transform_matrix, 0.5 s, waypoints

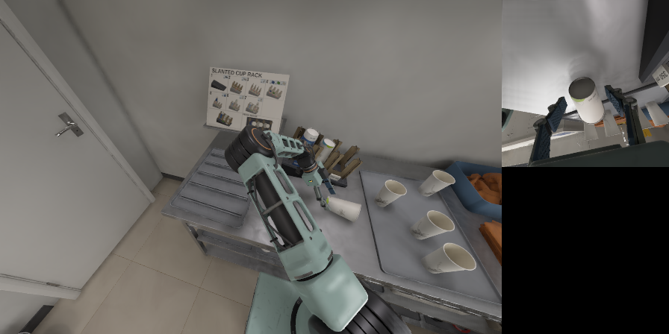R 496 -62 915, -17 -65 -74, 97 -25 0, 88. Base. Head 17 47. Camera -4 159 1569, 65 20 -73, 29 -96 0
matrix: 0.186 0.968 -0.170 0.496 0.718 -0.252 -0.649 -0.062 -0.671 -0.001 -0.742 0.915; gripper: 0.088
base: 0.000 0.000 0.000
head: 0.297 0.819

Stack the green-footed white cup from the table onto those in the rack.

matrix: 0.162 0.969 -0.185 0.497 0.631 -0.246 -0.736 -0.056 -0.759 0.002 -0.651 0.895
